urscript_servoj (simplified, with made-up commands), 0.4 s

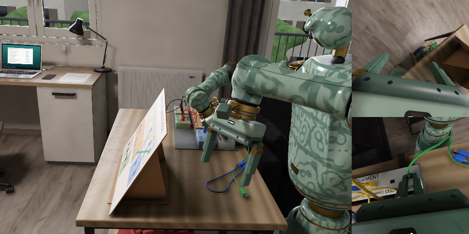R joints 90 48 -96 101 -112 126 11, 364 -237 57, -64 1 -77, 2 100 0, 14. L joints 138 59 -116 109 -120 108 -134, 503 344 237, 20 15 -97, 57 -82 -1, 110. Torso joints 269. Base. Camera 662 932 582, -7 -93 -36, -100 5 6
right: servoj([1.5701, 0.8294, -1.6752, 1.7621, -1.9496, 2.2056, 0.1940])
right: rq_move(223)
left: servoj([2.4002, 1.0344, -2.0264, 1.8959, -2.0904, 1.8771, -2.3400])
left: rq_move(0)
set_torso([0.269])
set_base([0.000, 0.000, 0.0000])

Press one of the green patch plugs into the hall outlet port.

right: servoj([1.5495, 0.8329, -1.6738, 1.7651, -1.9544, 2.1809, 0.2038])
right: rq_move(255)
left: servoj([2.4008, 1.0316, -2.0258, 1.8930, -2.0894, 1.8783, -2.3413])
set_base([0.000, 0.000, 0.0001])
